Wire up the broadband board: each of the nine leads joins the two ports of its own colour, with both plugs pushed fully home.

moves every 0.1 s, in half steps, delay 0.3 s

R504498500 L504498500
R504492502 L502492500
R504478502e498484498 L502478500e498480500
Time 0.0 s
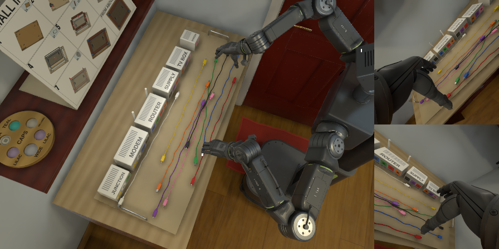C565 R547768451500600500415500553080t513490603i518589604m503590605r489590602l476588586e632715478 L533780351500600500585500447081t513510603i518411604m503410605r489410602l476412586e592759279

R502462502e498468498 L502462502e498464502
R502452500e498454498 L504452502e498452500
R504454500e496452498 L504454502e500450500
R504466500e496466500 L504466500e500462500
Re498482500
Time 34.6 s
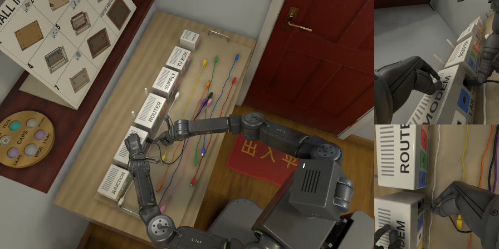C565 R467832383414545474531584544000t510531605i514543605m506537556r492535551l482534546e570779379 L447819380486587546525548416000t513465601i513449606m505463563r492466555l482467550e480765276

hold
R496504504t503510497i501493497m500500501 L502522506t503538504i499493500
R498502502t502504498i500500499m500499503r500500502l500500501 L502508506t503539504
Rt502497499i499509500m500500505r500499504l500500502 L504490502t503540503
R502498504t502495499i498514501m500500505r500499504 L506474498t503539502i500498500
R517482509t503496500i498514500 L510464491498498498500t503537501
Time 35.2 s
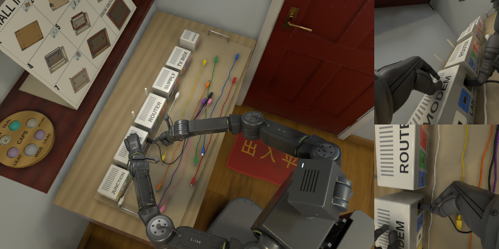C565 R467832383414545474531584544000t510530605i514541605m506537558r492535551l482534546e570779380 L446819380487588546525548416001t513468601i512444606m505463563r492466555l482467550e479765276

R529466516t504497500i499508500l501499502 L511460485500496494500t502530499
R533460516508492500500t504498500i500502500 L513462487501494488500t500518498
R527464512516482495500t501500500i500499500l500500501 L513464489503490482500t498496500
R518470507524472493500l500500501 L516472493503488478500t496478501e495490490
R512474505528468492500t499501500 L516478493502486474500t497475501e498494492
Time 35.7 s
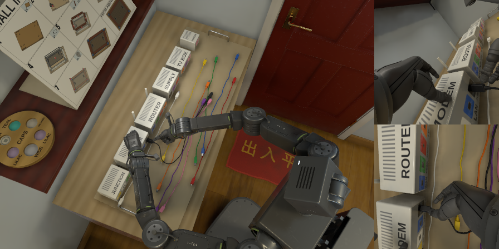C565 R470828386415545474531584545009t513524604i513555605m506537563r492534555l482533549e575778385 L447812380489589545528546416040t517506604i513443606m505463563r492466555l482467550e478766270

R508476504530464492500 L516484491502486474500t498481500
R506476502531464490500 L520486493504486472500
R508476500533462490500 L526492492504486472500t500496499
R508474502533462490500 L532496492502486474500
R510474501533462490500 L538498492502486474500
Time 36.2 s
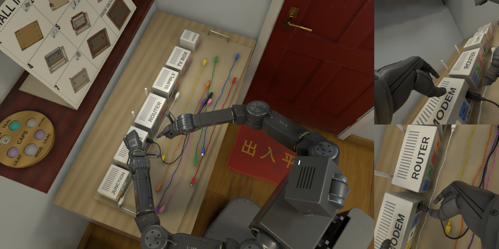C565 R473823387424556465522572566007t513525604i513554605m506537563r492534555l482533550e576773388 L450808378500589546544542420014t513480605i513443606m505463563r492466555l482467550e477765267

R510474505532464492500 L542502492502486474500
R512472505532464492500 L546506493502486472500
R514472507531464490500 L552512493502486472500
R516472507533462490500 L558514493502486472500
R519474509533462490500 L564516492504486474500
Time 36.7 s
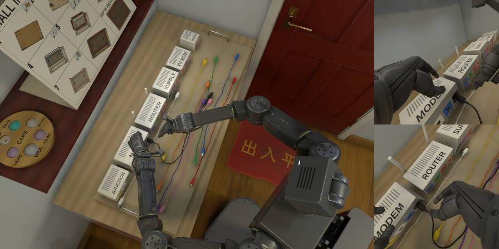C565 R475818387439569462506552585007t513525604i513554605m506537563r492534555l482533550e576767391 L457807377513586549559533426013t513478604i513443606m505463563r492466555l482467550e478770264

R521472511533462490500 L568520492504486474500
R525472513531464490500 L574524492504486474500
R525470515532464492500 L580526491502486474500
R527472516531464490500 L582526491502486474500
R529472516531462490500 L584526491503488476500e526544494
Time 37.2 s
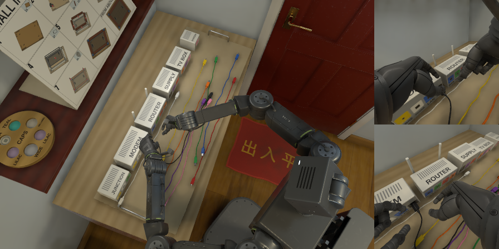C565 R478813390454582466485531594007t513525604i513554605m506537563r492534555l482533550e577761394 L471811376524581553572522434013t513479604i513443606m505463563r492466555l482467550e482778261

R531474518533462490500 L584526491503488478500e526542496
R533474520534462492500 L586528493503488478500
R535476522533464490500 L584526493503490480500
R539478522531464490500 L580524491503490480500
R541480524531464490500 L574522492501492484500
